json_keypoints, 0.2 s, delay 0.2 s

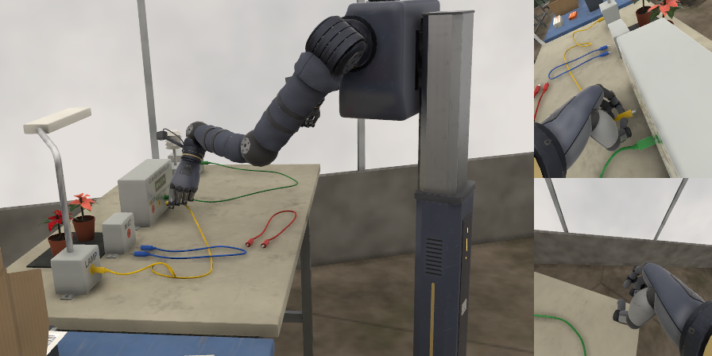R 553 -440 132, 41 16 -90, 36 -93 0, 13, tips 17 27 106, 17 67 108, 6 43 74, -10 40 66, -21 39 59. L 606 188 28, 33 2 -94, 45 -88 14, 2, tips 18 -34 106, 19 -57 108, 7 -45 62, -10 -43 56, -22 -41 51. Base. Camera -533 1480 571, 52 -81 -27, -85 -52 -4
{"right": {"points": [504.0, -459.1, 239.8, 547.2, -424.7, 132.0, 559.0, -455.2, 132.0], "thumb": [16.8, 27.3, 106.1], "index": [17.5, 66.9, 107.7], "middle": [6.3, 43.1, 74.0], "ring": [-9.9, 40.4, 65.9], "little": [-21.5, 39.1, 59.4]}, "left": {"points": [566.6, 186.0, 141.5, 611.2, 178.6, 29.8, 601.5, 197.7, 26.7], "thumb": [18.1, -34.2, 106.1], "index": [18.6, -56.7, 108.0], "middle": [6.6, -45.0, 62.5], "ring": [-10.1, -42.7, 55.6], "little": [-21.9, -41.5, 50.6]}, "base": [0.0, 0.0, 0.000]}

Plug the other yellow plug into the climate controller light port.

{"right": {"points": [503.5, -458.9, 240.1, 546.6, -424.3, 132.3, 558.5, -455.2, 132.2], "thumb": [16.2, 27.2, 105.9], "index": [17.2, 67.4, 107.7], "middle": [6.3, 43.2, 74.2], "little": [-20.9, 39.3, 58.8]}, "left": {"points": [581.6, 191.9, 142.5, 625.7, 185.4, 30.7, 616.7, 203.0, 27.8], "thumb": [18.8, -38.6, 103.7], "index": [19.6, -51.4, 105.5], "middle": [6.6, -45.0, 62.4], "ring": [-10.7, -42.2, 56.0], "little": [-21.5, -41.5, 50.6]}, "base": [0.1, 0.0, 0.000]}
